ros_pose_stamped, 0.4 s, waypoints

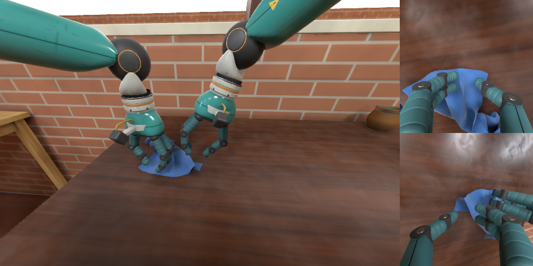R 478 4 61, 0 34 -94, -3 94 34, 30, tips 0 -24 146, 12 23 147, -12 23 147. L 472 124 24, 0 -1 -100, 31 95 -1, 30, tips 0 24 145, 12 -23 147, -12 -23 146. Base. Head 0 29. Camera 199 0 260, 88 0 -48, 0 -100 0
right_pose: {position: {x: 0.4780, y: 0.0039, z: 0.0608}, orientation: {x: -0.014, y: 0.985, z: 0.174, w: 0.001}}
right_gripper: {position: 0.0301}
right_thumb: {thumb_x: 0.0000, thumb_y: -0.0240, thumb_z: 0.1457}
right_index: {index_x: 0.0115, index_y: 0.0232, index_z: 0.1466}
right_middle: {middle_x: -0.0115, middle_y: 0.0232, middle_z: 0.1467}
left_pose: {position: {x: 0.4718, y: 0.1237, z: 0.0236}, orientation: {x: 0.158, y: 0.987, z: -0.006, w: 0.001}}
left_gripper: {position: 0.0295}
left_thumb: {thumb_x: 0.0000, thumb_y: 0.0237, thumb_z: 0.1455}
left_index: {index_x: 0.0115, index_y: -0.0226, index_z: 0.1467}
left_middle: {middle_x: -0.0115, middle_y: -0.0231, middle_z: 0.1464}
base: {forward: 0.0000, left: 0.0000, turn_left: 0.000}
head: {pan: -0.001, tilt: 0.500}

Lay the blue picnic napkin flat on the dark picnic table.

right_pose: {position: {x: 0.4781, y: 0.0038, z: 0.0610}, orientation: {x: -0.014, y: 0.985, z: 0.174, w: 0.001}}
right_thumb: {thumb_x: 0.0000, thumb_y: -0.0239, thumb_z: 0.1458}
right_index: {index_x: 0.0115, index_y: 0.0230, index_z: 0.1466}
right_middle: {middle_x: -0.0115, middle_y: 0.0231, middle_z: 0.1467}
left_pose: {position: {x: 0.4718, y: 0.1235, z: 0.0162}, orientation: {x: 0.158, y: 0.987, z: -0.008, w: 0.001}}
left_gripper: {position: 0.0298}
left_thumb: {thumb_x: 0.0000, thumb_y: 0.0240, thumb_z: 0.1456}
left_index: {index_x: 0.0115, index_y: -0.0228, index_z: 0.1468}
left_middle: {middle_x: -0.0115, middle_y: -0.0230, middle_z: 0.1465}
base: {forward: 0.0000, left: 0.0001, turn_left: 0.000}
